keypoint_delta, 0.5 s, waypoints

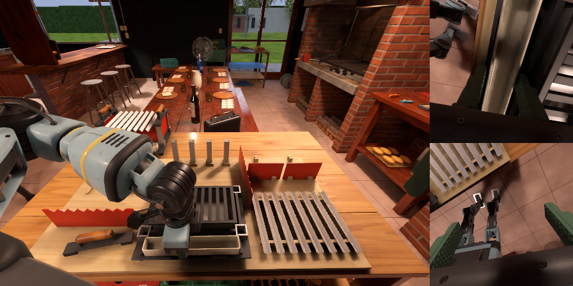R 338 191 154, 0 100 0, 96 0 -29, 110. L -77 458 226, 0 100 0, -1 0 100, 40. Base. Head 17 34. Camera 525, 0 57 83, 100 0 0

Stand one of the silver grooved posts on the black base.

R501499500499500499499500499 L497434556485500497516501502 B500500500
